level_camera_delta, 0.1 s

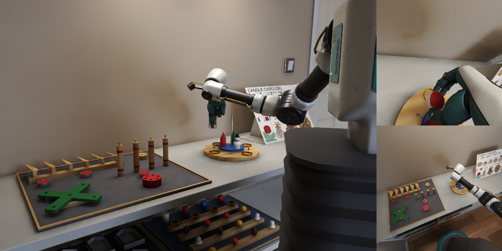R 106 257 1300, 0 100 0, 11 0 99, 31, tips 15 23 124, 23 68 125, 6 69 125, -10 42 56, -22 42 51. Base. Camera 1205, 0 20 98, 100 0 0

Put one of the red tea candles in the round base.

R521530537501514500485t501511498i499495499m500494498r500500500l500500500 B500500500
